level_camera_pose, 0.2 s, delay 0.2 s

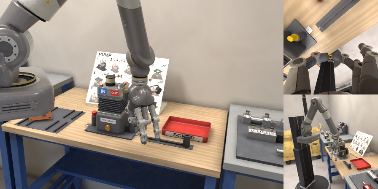R 4 482 1006, 0 100 -1, 52 -1 -85, 7, tips 0 -17 157, 30 94 176, 0 13 159, -30 94 176. Base. Camera 1354, 1 33 95, 100 -4 0
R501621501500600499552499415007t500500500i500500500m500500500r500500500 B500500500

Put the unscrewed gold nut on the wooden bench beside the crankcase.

R501638501500600500513500401000t500508496m500487493
